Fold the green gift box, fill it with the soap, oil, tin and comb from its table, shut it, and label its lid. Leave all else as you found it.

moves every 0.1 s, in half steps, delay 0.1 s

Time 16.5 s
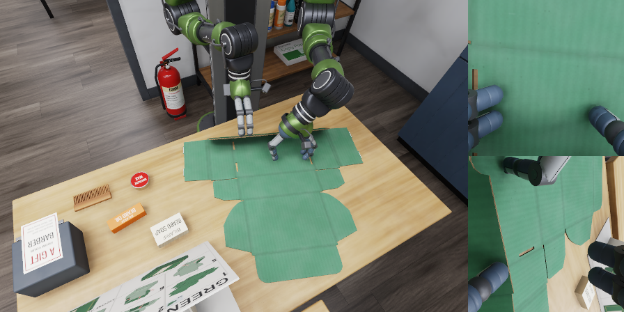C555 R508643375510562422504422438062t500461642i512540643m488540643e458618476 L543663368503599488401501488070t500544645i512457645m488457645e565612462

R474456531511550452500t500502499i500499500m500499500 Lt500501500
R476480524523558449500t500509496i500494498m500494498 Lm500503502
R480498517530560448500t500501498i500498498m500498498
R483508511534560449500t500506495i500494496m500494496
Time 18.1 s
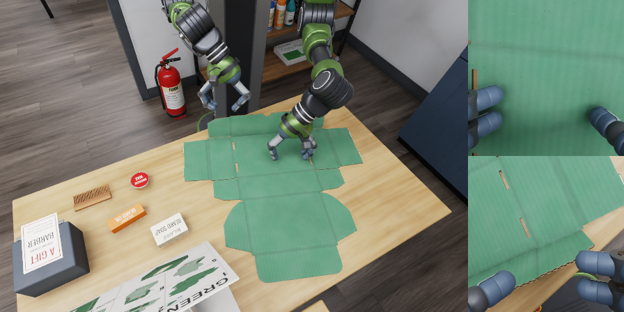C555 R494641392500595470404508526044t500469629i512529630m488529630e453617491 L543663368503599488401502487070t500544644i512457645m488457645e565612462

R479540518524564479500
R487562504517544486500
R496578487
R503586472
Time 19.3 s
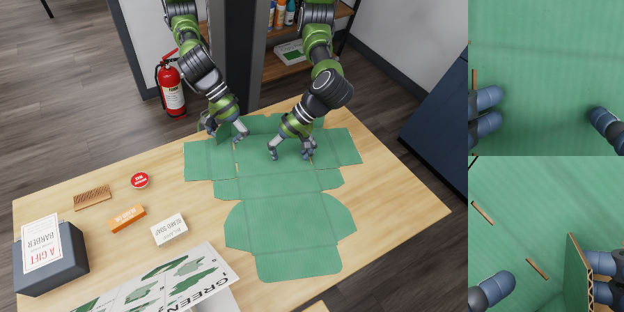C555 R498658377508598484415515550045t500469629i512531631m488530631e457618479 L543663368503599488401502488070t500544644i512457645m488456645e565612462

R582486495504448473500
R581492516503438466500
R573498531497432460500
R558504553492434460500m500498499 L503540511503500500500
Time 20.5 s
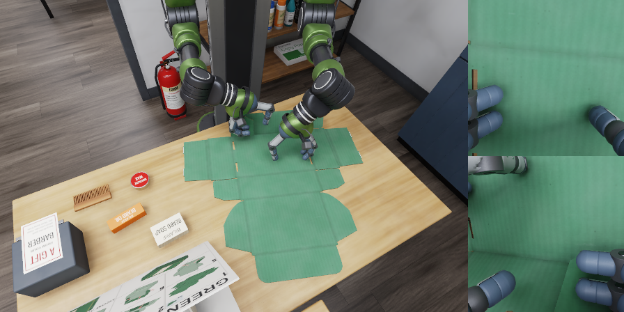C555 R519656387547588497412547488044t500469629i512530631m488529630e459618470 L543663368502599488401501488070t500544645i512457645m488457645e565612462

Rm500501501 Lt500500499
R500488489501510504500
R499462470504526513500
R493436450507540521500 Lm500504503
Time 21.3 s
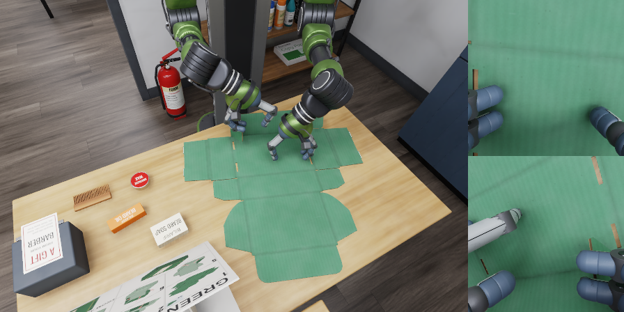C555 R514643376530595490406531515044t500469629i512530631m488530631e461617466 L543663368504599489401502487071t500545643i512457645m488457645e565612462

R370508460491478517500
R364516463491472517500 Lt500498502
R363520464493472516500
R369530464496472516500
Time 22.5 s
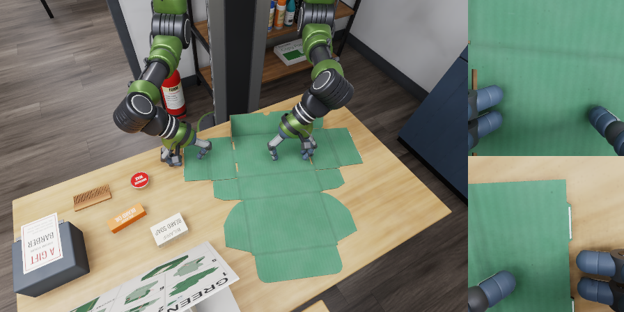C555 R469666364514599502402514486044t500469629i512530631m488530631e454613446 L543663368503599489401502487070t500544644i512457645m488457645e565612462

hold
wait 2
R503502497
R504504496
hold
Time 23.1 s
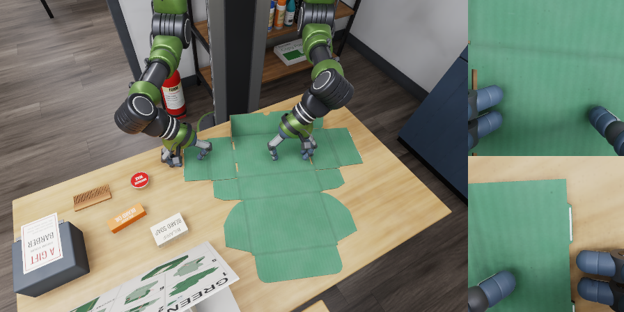C555 R469667364513599501402513486044t500469629i512530631m488530631e454613446 L543663368503599489401502488070t500544644i512457645m488457645e565612462

hold
hold
R507504499501500499500
R511504500
R516502501 Lm500506502
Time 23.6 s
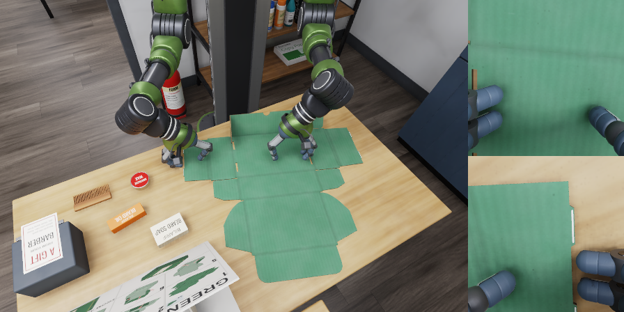C555 R470667364513599501402513487044t500469629i512530630m488530630e455613446 L543663368503599488401502488070t500544644i512457645m488457645e565612462

R516502501
hold
R508502500m500499500
R508498500
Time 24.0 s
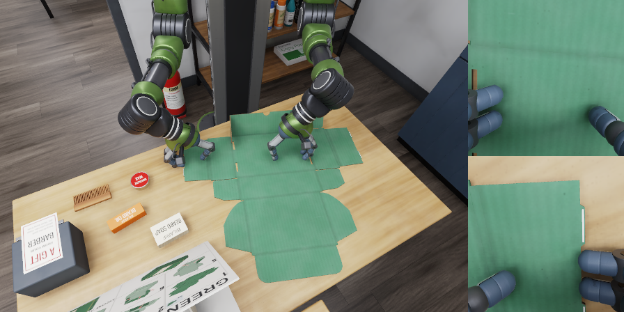C555 R471667364514599502402514487046t500469629i512531631m488531631e455613446 L543663368503599489401502488070t500544644i512457645m488456645e565612462

R508492500
R511484500i500497500m500497500
R511478500
R514474500m500495499 Lt500500501
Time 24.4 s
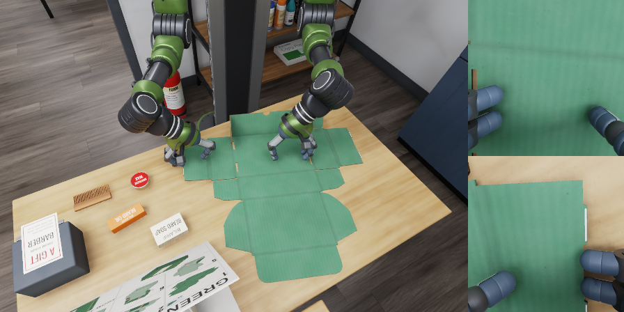C555 R472665364514599502402514487047t500469629i512533631m488533632e455613446 L543663368503599489401502488070t500544644i512457645m488456645e565612462

R518470501i500494499
R523464503m500493498
R528462503i500492498 Lm500507502
R535462504m500491497
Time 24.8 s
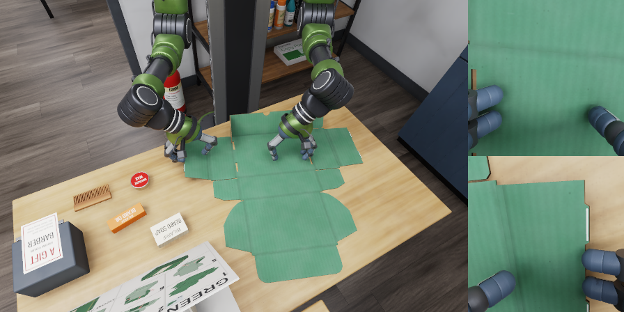C555 R474659364513599501402513487048t500469629i512534632m488534632e456613446 L543663368503599489401502488070t500544644i512457645m488456645e565612462

R541464504i500491497
R535476504i500490497m500490497
Ri500490498m500490497
Lm500508502
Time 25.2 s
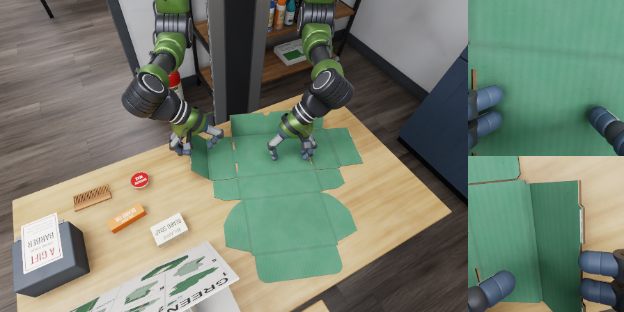C555 R478653365513599501402513487044t500469629i512530629m488530629e457613446 L543663368503599488401502488070t500544644i512457645m488456645e565612462

Rm500494500
hold
Ri500498502m500498502
Ri500500502m500499502
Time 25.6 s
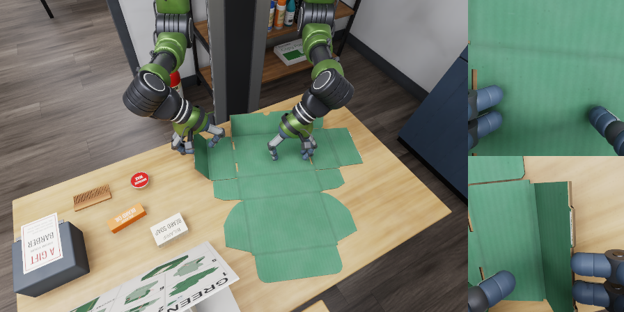C555 R479652365513599501402513487040t500469629i512525628m488525628e457613446 L543663368503599488401501488070t500544644i512457645m488456645e565612462

Ri500501503m500501503
Ri500501503m500501503
Ri500502503m500501503
Rm500501502
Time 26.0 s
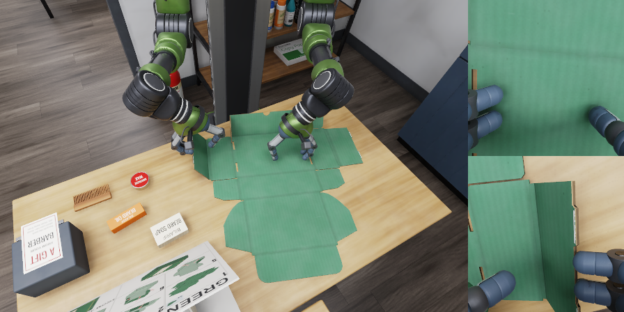C555 R478652365513599501402513487042t500469629i512528630m488528630e457613446 L543663368503599488401501488070t500544644i512457645m488456645e565612462

Ri500500502
R497512500501500496500m500499501
R476514499503500489500
R458526497504500484500
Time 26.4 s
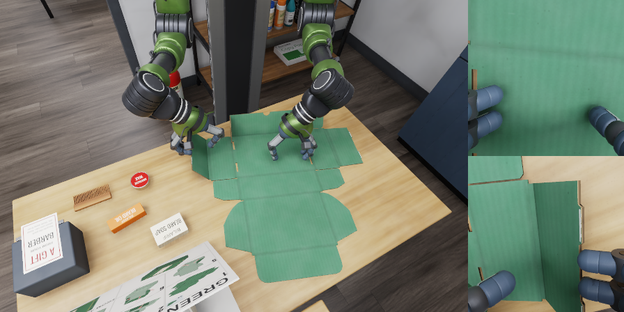C555 R478653365514599501402514487045t500469629i512531632m488531631e457613446 L543663368503599488401501488070t500544644i512457645m488457645e565612462

R451542496501500487500i500498500 Lm500508503
R458556494i500500499m500500499
R470564496
R492556497500500497500i500501499m500501499
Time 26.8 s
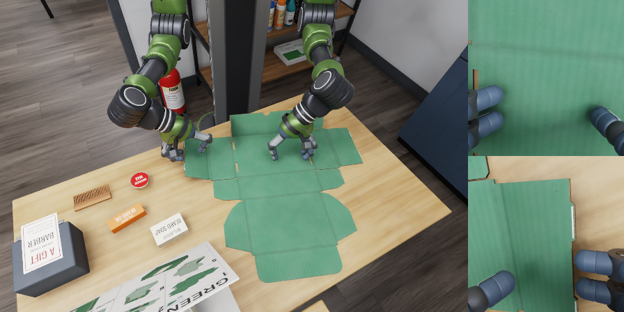C555 R470660364521598502403521487043t500469629i512529632m488529631e454613446 L543663368503599489401502488070t500545644i512457645m488457645e565612462

R521532501501500490500
R547510504503500483500
R561498507503500480500
R562490506501500479500 Lt500499501m500507502
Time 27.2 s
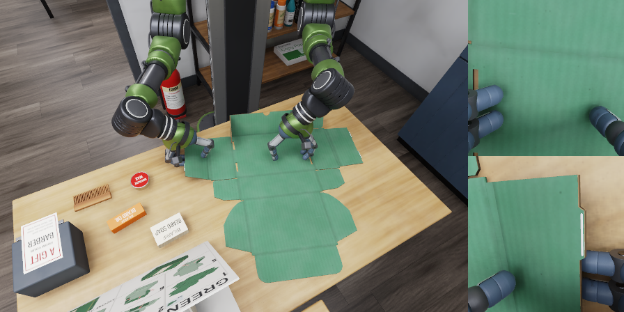C555 R474665365527596503405527487044t500469629i512530631m488530631e454613446 L543663368503599489401502487070t500545644i512457645m488457645e565612462

R557480503499502482500
R548464497494504486500 Lt500498501
R541446493487506493500
R542432492480506500500
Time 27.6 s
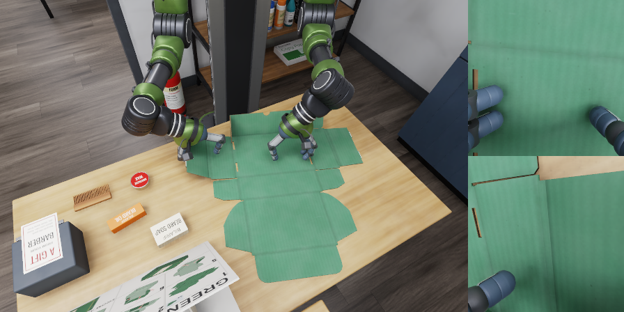C555 R484661365537593501408536488045t500469629i512530631m488530631e455613447 L543663368503599489401502488070t500545644i512457645m488457645e565612462

R548426492477508506500i500499499 Lm500507502
R558428490473508510500
R568434492472508514500
R578444493473508515500
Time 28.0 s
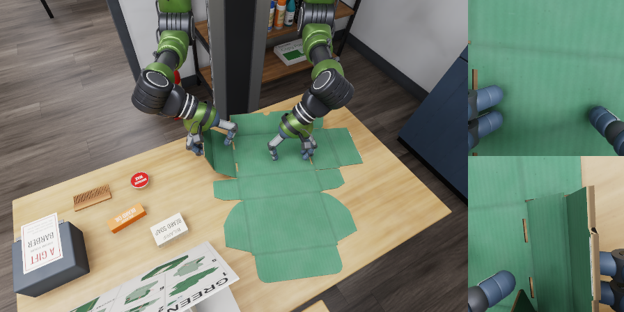C555 R492648363533594486406531487045t500469629i512531631m488531631e457615453 L543663368503599489401502488070t500544644i512457645m488457645e565612462

R586454496474506517500
R589466496479504515500m500498499
R591480497483502517500
R576490497489502514500
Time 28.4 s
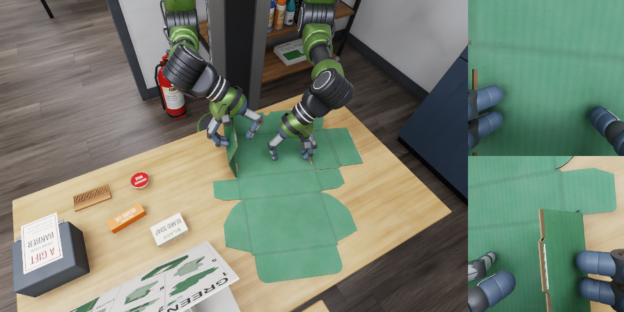C555 R506640363522593472403519487045t500469629i512530630m488531631e461616457 L543663368503599489401502488070t500544644i512457645m488457645e565612462

R548496497
Rm500498500
hold
Lt500498501
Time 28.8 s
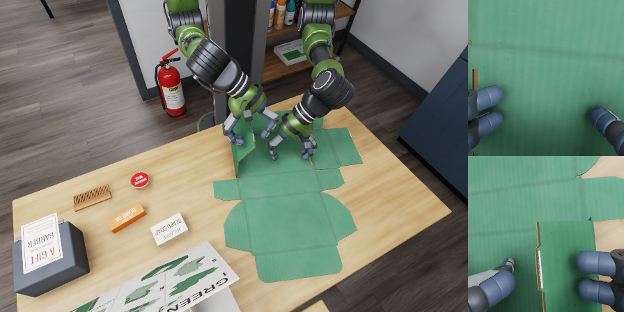C555 R514639362517593468402514487044t500469629i512530630m488530630e464616456 L543663368503599489401502488070t500544644i512457645m488457645e565612462

Rm500498500
Rm500498500
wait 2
R500504497 Lm500506502
hold
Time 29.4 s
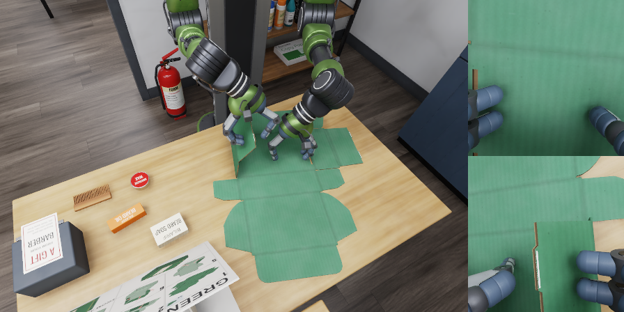C555 R514639362518593468402514487044t500469629i512530630m488529630e464616456 L543663368503599489401502488070t500544644i512457645m488457645e565612462

Lt500497501
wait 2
R482500470513498501500m500500501
R461500440527496504500
R438508409538494504500m500501501 Lt500497500
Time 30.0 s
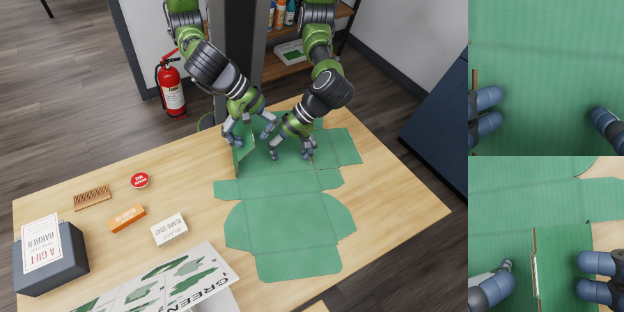C555 R512640360517594472402514487044t500469629i512530630m488529631e464615455 L543663368503599488401501488070t500544644i512457645m488457645e565612462

R427524398542494506500
R421552401538494504500
R425578416531496506500
R444602449520498503500
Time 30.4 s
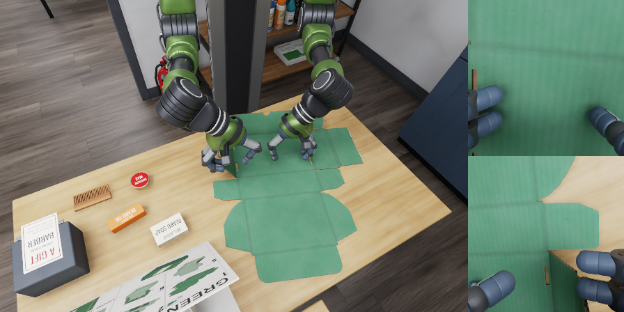C555 R500645344515599495402514487044t500469629i512530630m488530631e464606431 L543663368503599489401502488070t500544644i512457645m488457645e565612462

R465614479m500500499 Lm500507502
R484604499
R494578503
R501546501499500501500 Lt500498501
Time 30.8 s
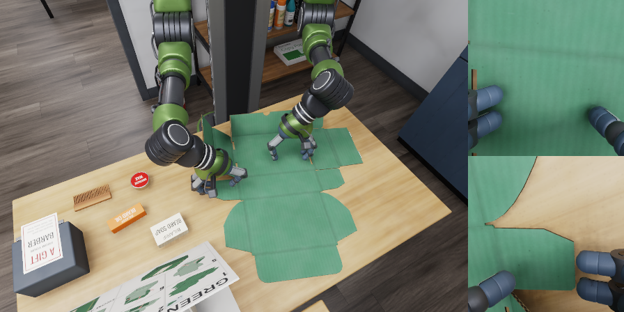C555 R493663340514599502402515487044t500469629i512530630m488530630e462600422 L543663368503599489401502487070t500544644i512457645m488456645e565612462

hold
hold
Ri500500501
Rm500501501
hold
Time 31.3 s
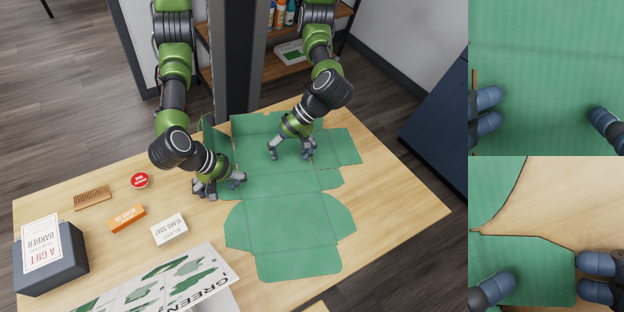C555 R493667340514599501402514487044t500469629i512530630m488530630e462600421 L543663368503599489401502488070t500544644i512457645m488457645e565612462

R503504500 Lm500508502
R507504501m500501501
R511504503
R514504503i500501501 Lt500497501
R514504503 Lt500497501
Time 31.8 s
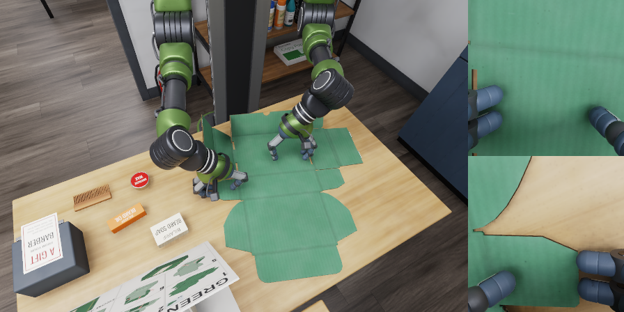C555 R494667340514599501402514487045t500469629i512530630m488530630e462600421 L543663368503599489401502488070t500544644i512457645m488457645e565612462

Lt500497502
R508502503i500498501
R508496503m500497501 Lt500498502
R508490503i500496500
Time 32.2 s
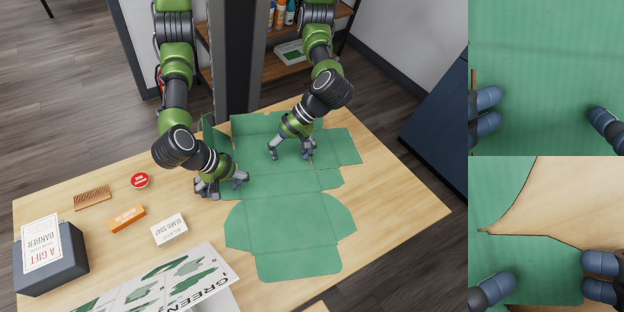C555 R495666340513599501402513487047t500469629i512533631m488533631e463600421 L543663368503599488401501488070t500544645i512457645m488456645e565612462

R510484501m500496500
R513478501i500495499m500495499
R517472503i500494498m500494498 Lm500509502
R521466504i500493498m500493498
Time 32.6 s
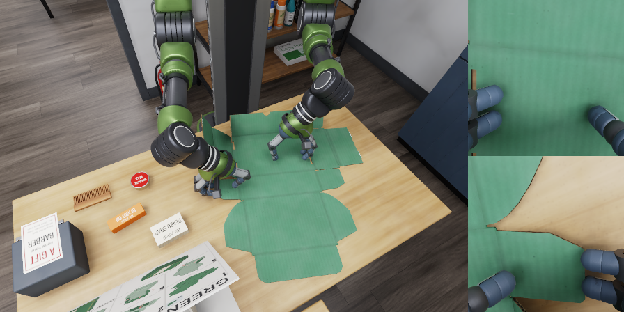C555 R495664340514599501402514487048t500469629i512534632m488534632e463601422 L543663368502599488401501488070t500544645i512457645m488456645e565612462

R527464504i500492497 Lt500499500
R534464506i500491497m500491497
R541464507i500490497m500490497 Lm500510502
R540472506i500490497
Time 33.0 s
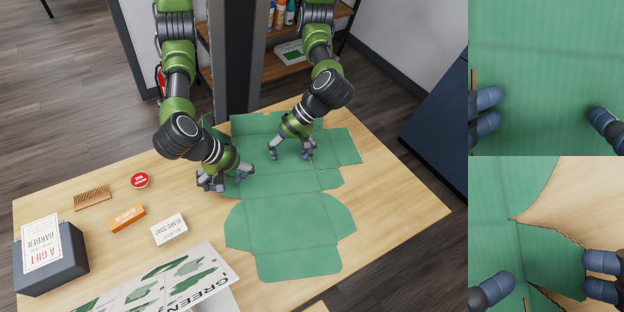C555 R498657340513599501402513487048t500469629i512534631m488534631e464601423 L543663368503599489401501488070t500543644i512457645m488456645e565612462

R531488506i500490497m500490498
Ri500491498m500491499 Lt500500501
Lm500510502
Ri500496501m500496502 Lm500510502
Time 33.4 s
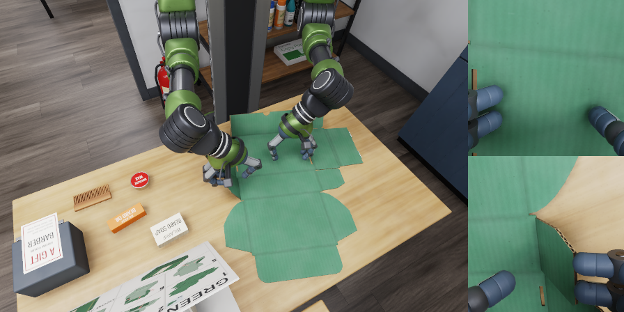C555 R502652341513599501402513487041t500469629i512526627m488526627e465601423 L543663368503599488401502487070t500544644i512457645m488457645e565612462

Ri500498502m500498503
Ri500500503m500500504
R504516501i500501504m500501505
R484522499i500502504m500502505
